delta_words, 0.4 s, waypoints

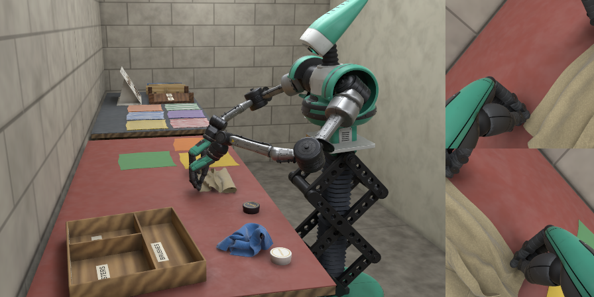R -100 626 1816, 4 100 1, -91 4 -41, 0, tips 14 59 118, 22 52 125, 3 51 126, -13 47 122, -27 49 110. L -87 618 1612, 2 100 -1, 99 -2 -13, 0, tips 14 -51 123, 23 -52 126, 4 -50 126, -13 -47 121, -28 -49 110. Base. Camera 641, 0 28 96, 100 0 0

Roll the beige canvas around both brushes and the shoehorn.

R left 2 tipaway 0t504512495i498482493m501489496r500500500l500500500 L right 1 up 24 tipaway 1 cw 12 tipleft 1t502510499i499488500m500482501r499479502l498479501 B500500500
